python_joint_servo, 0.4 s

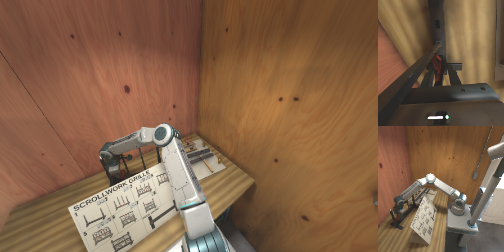R joints 17 62 57 84 -63 56 -22, 671 171 114, 18 4 -98, -96 23 -16, 34. Torso joints 598. Base. Camera -3 99 790, 69 -48 -54, -57 -82 0
arm.servo_j([0.292, 1.089, 0.991, 1.461, -1.096, 0.983, -0.392])
arm.gripper.move(0.034)
torso.move(0.598)
base.move(0.000, 0.000, 0.000)

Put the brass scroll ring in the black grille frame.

arm.servo_j([0.341, 0.998, 1.044, 1.569, -1.066, 0.999, -0.349])
torso.move(0.596)
